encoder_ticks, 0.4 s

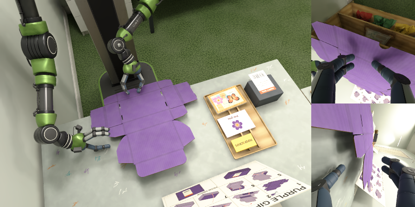R joints 13 27 42 40 -69 -119, 623 -146 69, 11 96 -26, -22 28 93, 85, tips 0 -52 146, 12 51 146, -12 51 146. L joints -55 -17 95 -43 -83 -5, 385 24 11, 70 -25 -67, 0 94 -34, 39, tips 0 28 145, 12 -28 147, -12 -28 147. Torso joints 701. Base. Camera 1008 31 974, -47 7 -88, 29 95 -8
2201,2360,2531,2498,1268,689,85,0,-52,146,12,51,146,-12,51,146,1424,1857,3127,1556,1104,1996,39,0,28,145,12,-28,147,-12,-28,147,701,0,0,2048

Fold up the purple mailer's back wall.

2146,2358,2500,2552,1318,623,86,0,-52,145,12,51,146,-12,51,146,1426,1857,3128,1557,1105,1995,41,0,31,146,12,-28,147,-12,-28,147,701,0,0,2048
